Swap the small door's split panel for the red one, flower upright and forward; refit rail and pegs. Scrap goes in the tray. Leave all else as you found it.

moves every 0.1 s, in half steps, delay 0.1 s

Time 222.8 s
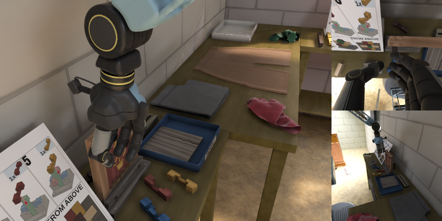C531 R467602366485599507540500592013t500481676i530517678m500517678r470517678e564471322

R519498495
R532494489t500498500i500504501m500502500r500502500
R533476492t500495500i500505500m500506500r500505500
R522458498t500491500i500507499m500509500r500509500
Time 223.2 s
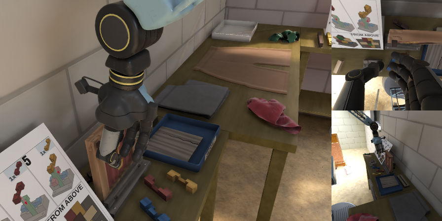C531 R472599365484598507539500592016t500479676i530521679m500519678r470519678e571466323

R508448507t500489500i500509499m500511500r500511500
R498442514t500488500i500510499m500512500r500512500
R494442515t500489500i500510500m500511500r500511500
R493444517t500492500i500507500e516492509
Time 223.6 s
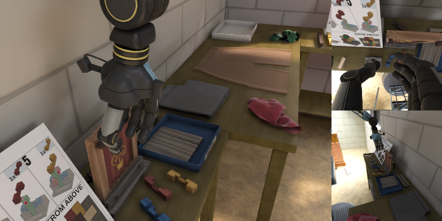C531 R473589367484598507538500592038t500469676i530530678m500530678r470530678e576463325

R495456513
R497468507
R498482506
hold
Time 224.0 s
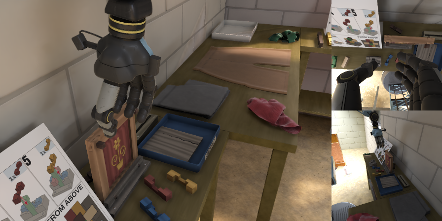C531 R472580369484599506538500592050t500463676i530535678m500535678r470535678e580461327

R500500500
hold
hold
hold
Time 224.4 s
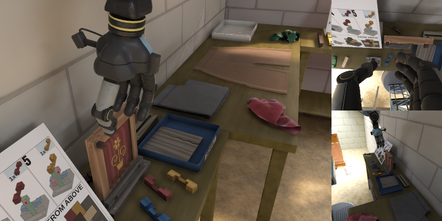C531 R472580369484599507538500592050t500463676i530535678m500536678r470535678e580461327

hold
hold
hold
hold
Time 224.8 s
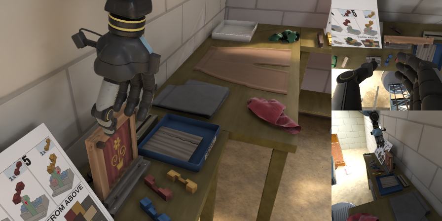C531 R472580369484599507538500592050t500463676i530535678m500536678r470535678e580461327

hold
hold
hold
hold
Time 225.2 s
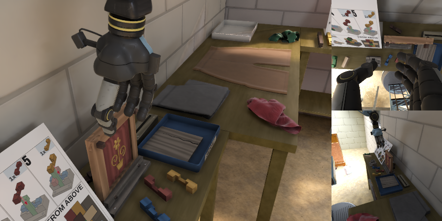C531 R472580369484599507538500592050t500463676i530535678m500536678r470535678e580461327

done
